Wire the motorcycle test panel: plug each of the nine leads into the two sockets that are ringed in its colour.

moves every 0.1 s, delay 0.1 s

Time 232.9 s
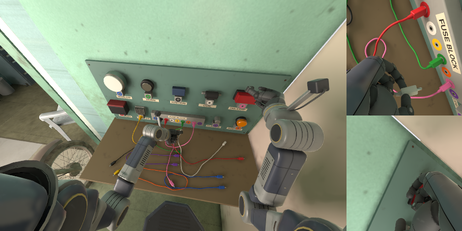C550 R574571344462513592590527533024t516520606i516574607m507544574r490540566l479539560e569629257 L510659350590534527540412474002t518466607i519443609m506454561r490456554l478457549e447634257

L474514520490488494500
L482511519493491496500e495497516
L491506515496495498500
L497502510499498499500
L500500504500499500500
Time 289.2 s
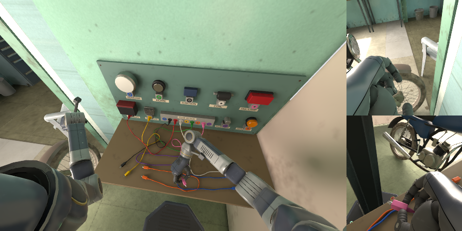C550 R513674289521586453410497456001t519534607i518557609m507544562r490542556l478542551e570623269 L359648362491586549600509503024t516480606i516425607m506457574r490460566l478461559e424627269

R505456503500528500500t502522486i505478484m500501500
R507457503500528500500t503525483i506476481r500501500
R508457504499528500500t503527480i506474478m500500501
R510457504499529499500t504530477i507472475
R512458504499529499500t504531476i507471474
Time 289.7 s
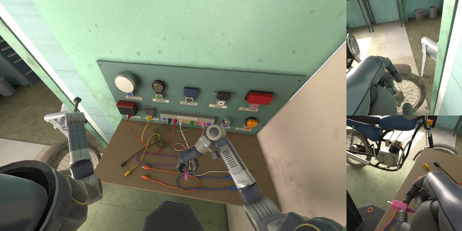C550 R515650291494586449400497508002t518534607i518557609m507545562r490543555l478542550e573629252 L359648362491586549600509503024t516480606i516425607m506457574r490460566l478461559e424627269

R514459504500528500500e497504483
R515459505500528500500t504530476
R517460505499528500500
R519461505499528500500
R522462506500528500500
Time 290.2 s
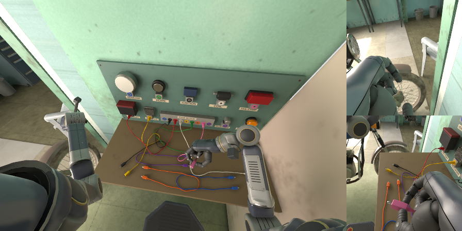C550 R522628295468586459419498558001t518535607i519558610m507545562r490543555l478542550e571632243 L359648363491586549600509503024t516480606i516425607m506457574r490460566l478461559e424627269

R524464507500528500500
R526466507499528500500
R528468508499529500500
R530470509500529500500
R532473510500528500500e525490507
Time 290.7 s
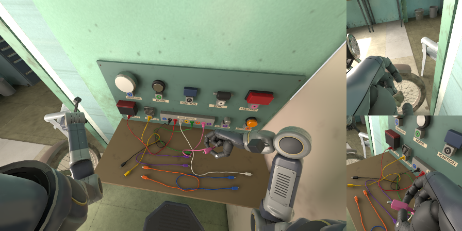C550 R535609301452586481461498592001t518535607i519558610m507545562r490543555l478542550e575631244 L359648363491586549600509503024t516480606i516425607m506457574r490460566l478461559e424627269

R535476510500528500500e535486502
R537479511500528500500t504528478i507470475e539483496
R538483512499528501500t503524482i506473479m500500499r500501499e533484495
R538487512499529501500t502521486i505476483m500501498r500501498l500501499e522488498
R538491514500529500500t501517489i504480487e513492501
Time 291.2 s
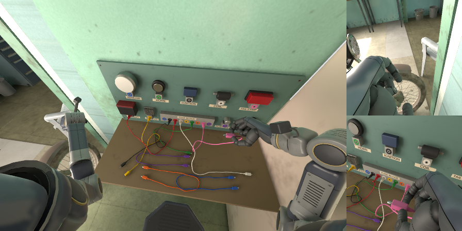C550 R554598309449585508514499599001t518535607i518558610m507545562r490543555l478542550e591624245 L359648363491586549600509503024t516480606i516425607m506457574r490460566l478461559e424627269

R538495516500529500500r499500500
R539499517500529500500t501515490i503482488m500499501r500500501l500499501
R538502517500528500500t502519488i504480486
R537506517500528500500t503522485i505478483m500499502r500500501
R536510519500529500500t503525483i505475480
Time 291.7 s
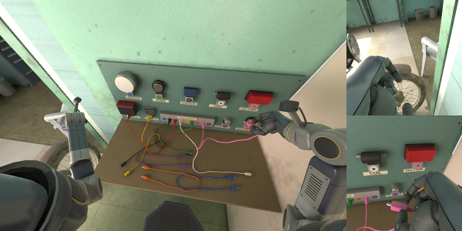C550 R575596319460585533563499578002t518534607i519557610m507545562r490544555l477542550e595621245 L359648363491586549600509503024t516480606i516425607m506457574r490460566l478461559e424627269

R533515520500529499500t504527480i506473477e497502504
R531518521500529499500t504529477i507472474l501500500e496501505
R528521522500529500500t505530476i508471473e492502509
R525523522500529500500e488504513
R522526523500528500500
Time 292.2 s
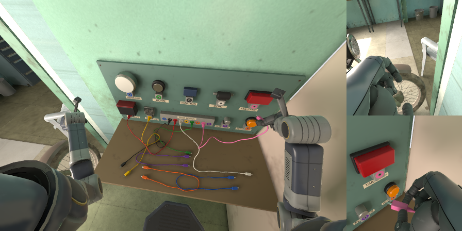C550 R594606332482585549594500534002t519535607i518557610m507545563r490543555l478542551e592622248 L359648363491586549600509503024t516480606i516425607m506457574r490460566l478461559e424627269

R519526524500527500500
R515524524500523500500
R511518522500518499500
R508512517500512500500t503528479i507472476
R505506512500506500500t503527479
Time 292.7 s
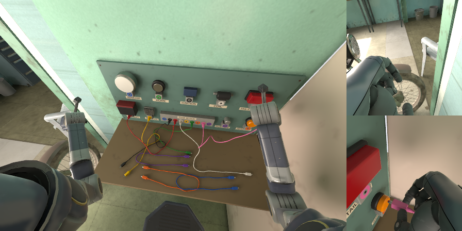C550 R603618345504585552600500492001t519535607i518557610m507545563r490543555l478542551e589621258 L359648362491587549600509503024t516480606i516425607m506457574r490460566l478461559e424627269

R502502506500502500500t502524483i506475480m500501499r500500499l500500499 L500499498
R501500501t501520486i505478484m500501498r500501498l500501499
Rt501516490i504482488r500501499
hold
Rm500499501r500500501l501499501
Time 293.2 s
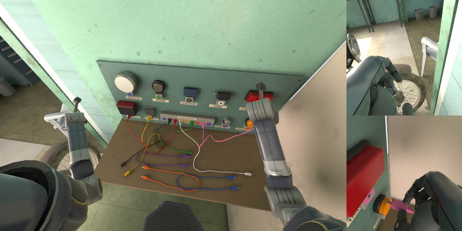C550 R604619347506585552599500489002t519534607i518557610m507546561r490544554l478543550e589620261 L359648362491586549600509503024t516480606i516425607m506457574r490460566l478461559e424627269

hold
hold
hold
hold
hold
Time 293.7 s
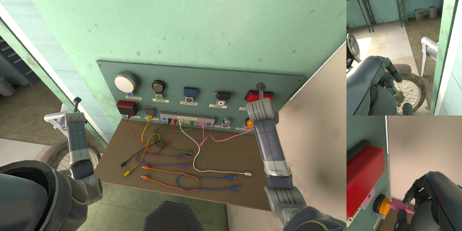C550 R604619347506585552599500489002t519534607i518557610m507545562r490544555l478542550e589620261 L359648362491586549600509503024t516480606i516425607m506457574r490460566l478461559e424627269

hold
hold
hold
hold
hold
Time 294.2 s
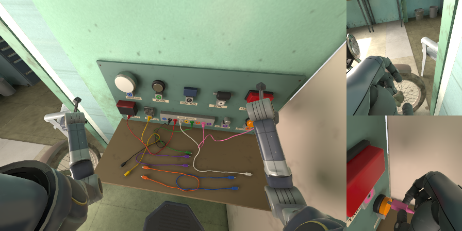C550 R604619347506585552599500489002t519534607i518557610m507545562r490544555l478542550e589620261 L359648362491586549600509503024t516480606i516425607m506457574r490460566l478461559e424627269

R501500503
R502500508500499500500
R502499514
R502499516500498500500e506491511
R502500514
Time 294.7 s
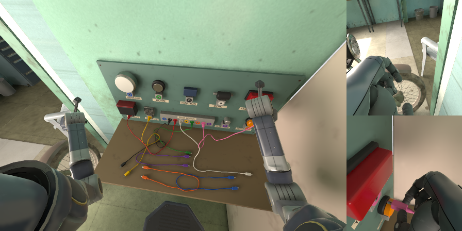C550 R604619352505586551600500490002t519534607i518557610m507545562r490544555l478542550e589619263 L359648362491586549600509503024t516480606i516425607m506457574r490460566l478461559e424627269

R502500509
R502499506
R501499505500502500500
R501499504500504500500
R500499503501505500500t501518489i504482487m500500501r500499500
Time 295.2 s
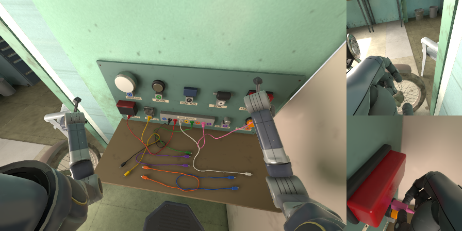C550 R605619357506586551599500489002t518534607i518557610m507545562r490544555l478542550e591616268 L359648362491586549600509503024t516480606i516425607m506457574r490460566l478461559e424627269

R500499503501504500500t502521487i505479485
Rt503524485i506477482
Rt503526482i506474479
Rt504528479i507472476
Rt505531476i508471473
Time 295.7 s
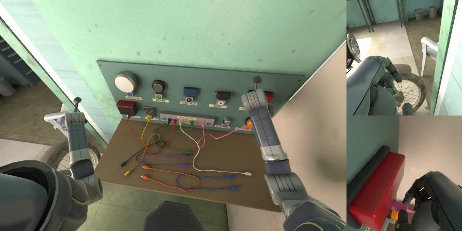C550 R605619358508585551599500484002t517534607i518557610m507545563r490543556l478542551e590615270 L359648363491586549600509503024t516480606i516425607m506457574r490460566l478461559e424627269

hold
hold
R500499502500502500500i508470472
R500499504500506500500
R500499506500509500500
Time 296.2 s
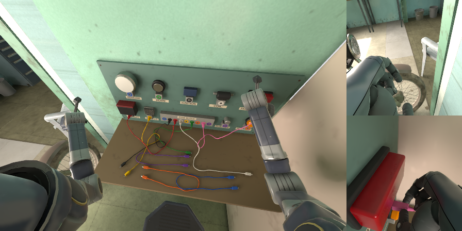C550 R606619358509586551598500482001t516536607i518559610m507545563r490543556l478542551e590614270 L359648363491586549600509503024t516480606i516425607m506457574r490460566l478461559e424627269

R500498508500510500500t506528478
R501499509500508500500
R502499510
R504498510501501500500t509526481i509468471
R504498510t509526480i508468472
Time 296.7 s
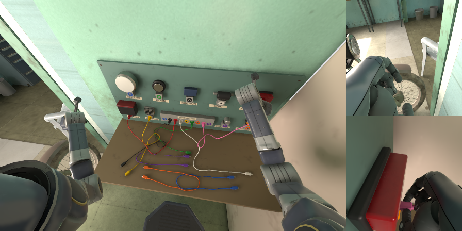C550 R606619361515586549595500470000t513538605i518560610m507545563r490543556l478542551e588611277 L359648363491586550600509503024t516480606i516425607m506457574r490460566l478461559e424627270

hold
hold
R503498504
R503498502
hold
hold
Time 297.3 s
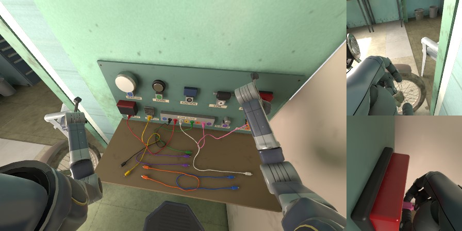C550 R605619362515586549595500470000t513538605i518559610m507545563r490543556l478542551e588611277 L359648363491586549600509503024t516480606i516425607m506457574r490460566l478461559e424627270

R503497502
hold
hold
Le493498497
L501499500e485496493
Le482494492
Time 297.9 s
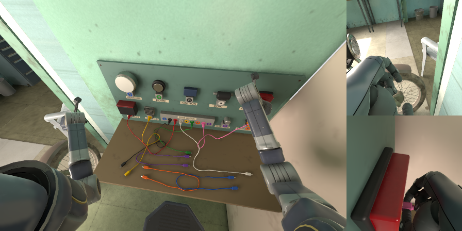C550 R605619361515586549595500470000t513538605i518559610m507545563r490543556l478542551e588611277 L359648363491586549600509503024t516480606i516425607m506457574r490460566l478461559e423626269

Le482493492
Le481492492
Le480491492
Le479490492
Le479488493
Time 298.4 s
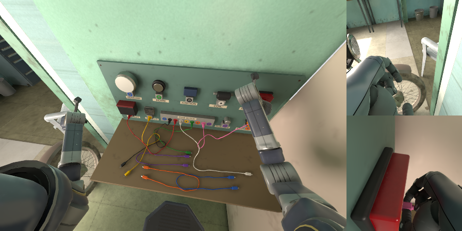C550 R605619361515586549595500470000t513538605i518559610m507545563r490543556l478542551e588611277 L359648363491586549600509503024t516480606i516425607m506457574r490460566l478461559e413623264

Le479486494
Le478485494
Le478484495
Le485487497
hold
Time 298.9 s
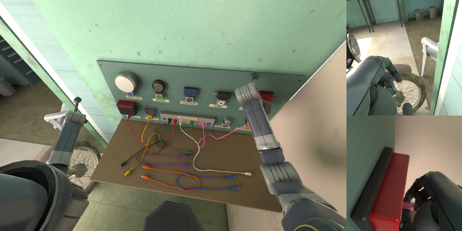C550 R605619361515586549595500470000t513538605i518559610m507545563r490543556l478542551e588611277 L359648363491586549600509504024t516480606i516425607m506457574r490460566l478461559e401615260

R503498502
hold
hold
R501500500500500500500
hold
hold
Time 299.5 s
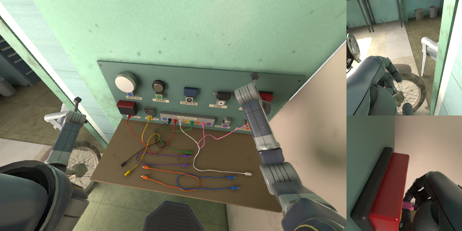C550 R605619361515586549595500470000t514538605i518559610m507545563r490543556l478542551e588611277 L359648363491586549600509503024t516480606i516425607m506457574r490460566l478461559e400614260

hold
hold
R501500499
hold
hold
hold
R501500499
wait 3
Rt505520487i505475482 L506499501500502501500
R501499499t501506497i501491496 L513500504500504501500
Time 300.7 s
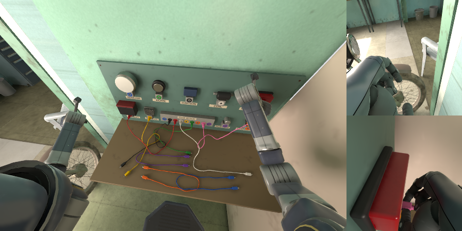C550 R605619361515586549595500470000t514538605i518559610m507545563r490543556l478542551e588612276 L359648363491586549600509503024t516480606i516425607m506457574r490460566l478461559e400614260

R502498499t500499500i500501500 L524501508500507502500
R503496498t500498500i500503500 L533502511500510503500
R503494493t501497500i500504500 L542504513500513504500e505504501
R502493486t501496501i500505499r500500501 L547505515500515504500
R500490478500499500500t501487500i499511498m500499505r500499502l500499501 L550506514500516504500
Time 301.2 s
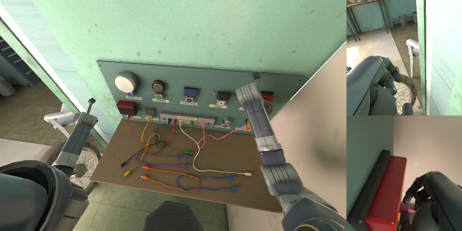C550 R606618359515586549595500470005t514534606i518562610m507545563r490543556l478542551e588612275 L375650368495586550598514485024t516480606i516425607m506457574r490460566l478461559e402616259

R499488473500497501500t500482500i498512498m500498507r500498506l501498505 L551506511500516503500e507505503
R496487470499493504500t502487502m500499508r500499504l500498504 L551507508500515502500e505504502
R493490469497489506500t501496500m499500506r500499506l501499506 L551508506500515502500e506504502
R490497470496484508500i500501500m499500504r500499505 L551508504500516502500e507505501
R487505471495480511500m500500503r500499505l501500504 L551509501499515502500e507505500
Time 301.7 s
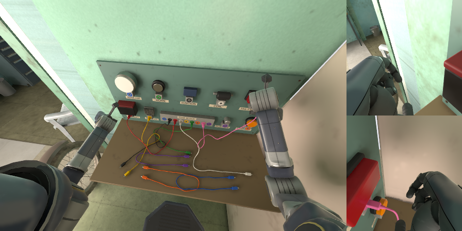C550 R603612344503588548598506482026t516518607i516575608m506544572r490541562l479539556e590616268 L403654374506587550589519457024t516480606i516425607m506457574r490460566l478461559e406619260

R485512474495478512500r500500502l500500502 L551509498499515501500e507505500
R483517477495477512500t501500500r500500501 L551509495500515501500e506504498
R483522479495477512500 L550509493500515501500
R483525481495477513500 L549510490499515500500
R482526483495477513500 L549509487499515499500e504503497
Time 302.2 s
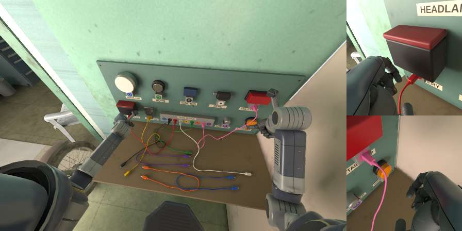C550 R592621331466588533594528522025t516519606i516575608m507543574r490540566l479539559e587624254 L431660373517587546573520434024t516480606i516425607m506457574r490460566l478461559e410622259

R482527485495477512500 L548509485499515499500e502502497
R483528486495477512500 L547509483499515499500e503502496
R483528487495477512500 L546510480499514499500e502502496
R483529488495477512500 L545509477498514499500
R483529489495478512500 L544509474498514499500
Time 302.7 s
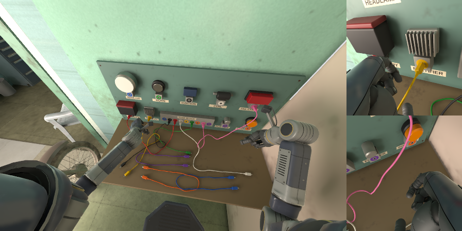C550 R582636323438578504567551554025t517519606i516575608m507543574r490540566l479539559e581628245 L458665364529588537552518417024t516480606i516425607m506457574r490460566l478461559e412624257

R485526490496480511500 L543509472498515498500
R487522491497483509500 L541509471498514498500
R491516494497487506500 L539507469498514498500e494496502
R494510496498492503500 L538507466497514498500
R497504498 L536507464497514497500
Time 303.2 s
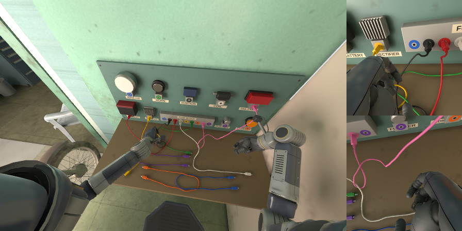C550 R574648318429566477538564567025t517519606i516575608m507543574r490540566l479539559e579629244 L481670348540588525529514405024t516480606i516425607m506457574r490460566l478461559e411624255

R499501498500499501500 L534506462497514497500
L533505460497514497500
R500499499 L531506459496514498500
L529507460496513498500
L526509463497512497500
